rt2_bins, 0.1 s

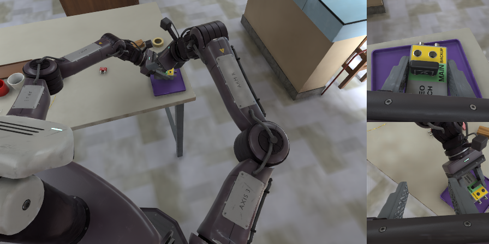R 565 203 274, -1 73 -68, 100 0 -1, 56. L 703 260 56, 40 -70 -60, -87 -50 0, 50. Camera 109 -178 859, 44 25 -86, 52 -85 1

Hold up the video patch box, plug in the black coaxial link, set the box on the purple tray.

0 128 128 128 128 128 128 126 128 128 128 128 128 128 163
